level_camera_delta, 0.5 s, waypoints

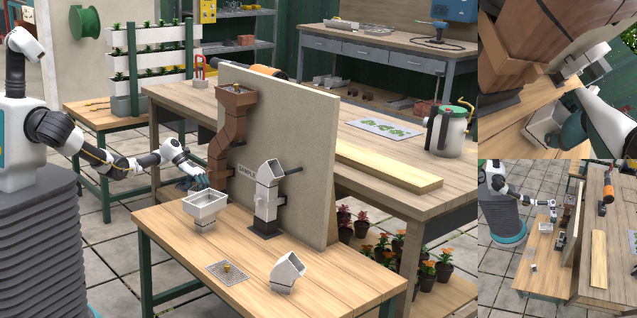R -145 964 2053, 12 96 -24, 90 -20 -38, 50, tips 16 13 125, 21 79 126, 4 77 126, -13 76 122, -28 79 109. Base. Camera 1059, 1 37 93, 100 -2 0

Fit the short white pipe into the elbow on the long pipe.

R500480500500499500483t501531493i499484497m501490497r501496499l500497500 B500500500
